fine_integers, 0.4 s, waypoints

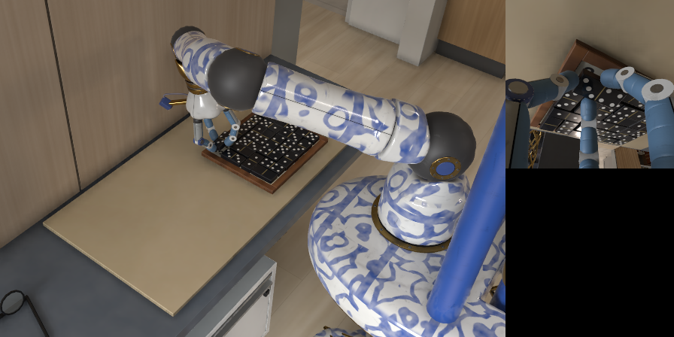R 544 -42 49, -19 -14 -97, 2 -99 14, 27, tips 0 -21 146, 19 10 146, -19 9 147. Base. Camera -147 835 995, 41 -61 -68, -80 -60 5
54423,-4244,4940,29897,145,-2962,2654,0,-2112,14572,1923,991,14649,-1879,948,14664,0,0,0

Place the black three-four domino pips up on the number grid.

54096,-4356,4111,29890,140,-2901,1156,0,-1877,14526,1291,781,14332,-1169,646,14346,1,-1,0
